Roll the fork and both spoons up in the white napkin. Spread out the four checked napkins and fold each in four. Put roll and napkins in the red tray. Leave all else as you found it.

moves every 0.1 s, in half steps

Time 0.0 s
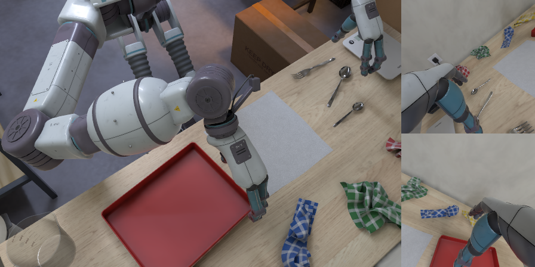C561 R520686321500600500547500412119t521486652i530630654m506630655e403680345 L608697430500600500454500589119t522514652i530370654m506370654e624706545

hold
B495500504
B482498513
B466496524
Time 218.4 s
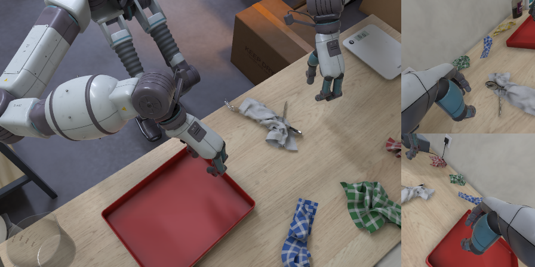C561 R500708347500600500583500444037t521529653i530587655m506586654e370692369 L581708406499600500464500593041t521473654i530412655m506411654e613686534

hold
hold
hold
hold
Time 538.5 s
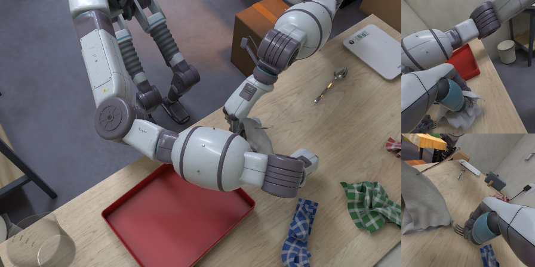C561 R561733344500600500579500561000t520550653i530559652m507556649e446702370 L523719383500600500564500577000t519454654i530437655m505441654e600701491

L505494494
L505494494
L505496494e502486500
L505496494
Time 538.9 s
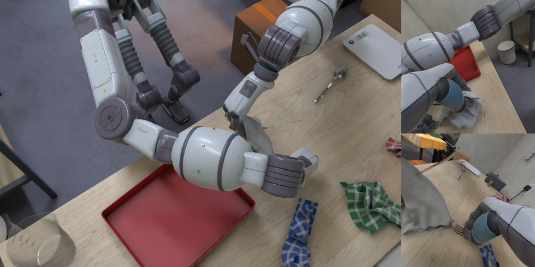C561 R561733344500600500579500561000t520550653i530559652m507556649e446702370 L522717383500600500564500577000t519454654i530437655m505441654e600699491

L505494494
L507496495
L507496495
L507496495
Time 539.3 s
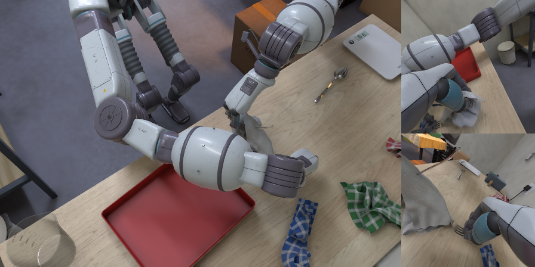C561 R561733344500600500579500561000t520550653i530559652m507556649e446702370 L523714383500600500564500577000t519454654i530437655m505441654e600698491

L505494492
L505494492
L505496492
L507496493
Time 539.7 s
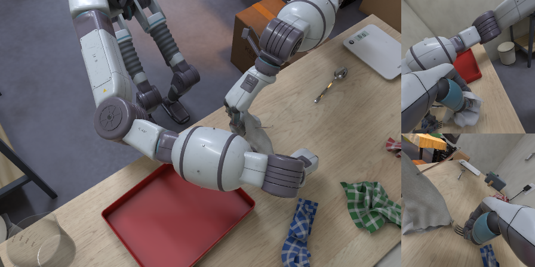C561 R561733344500600500579500561000t520550653i530559652m507556649e446702370 L523712383500600500564500577000t519454654i530437655m505441654e600696490

L507494493
L507494493
L507496493
L507496493
